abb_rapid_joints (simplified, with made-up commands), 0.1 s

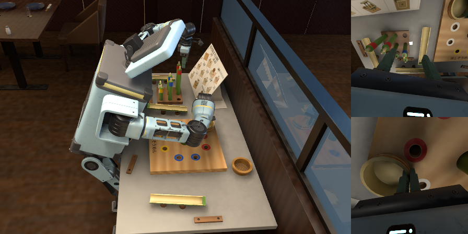R joints 97 1 -90 79 -106 87 -58, 467 63 50, 0 0 -100, -70 -71 0, 5. L joints 127 72 -78 119 107 -109 36, 383 355 316, 0 -1 -100, -25 -97 1, 64. Torso joints 440. Base. Camera 169 -1192 1193, 9 76 -64, 100 -7 5
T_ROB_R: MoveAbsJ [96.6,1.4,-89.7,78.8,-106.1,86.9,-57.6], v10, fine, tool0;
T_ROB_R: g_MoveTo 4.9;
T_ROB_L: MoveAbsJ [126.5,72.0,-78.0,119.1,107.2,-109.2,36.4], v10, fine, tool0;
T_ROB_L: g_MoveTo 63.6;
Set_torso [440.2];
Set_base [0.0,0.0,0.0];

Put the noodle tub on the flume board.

T_ROB_R: MoveAbsJ [96.5,1.4,-89.8,78.8,-106.2,86.7,-57.6], v20, fine, tool0;
T_ROB_R: g_MoveTo 22.0;
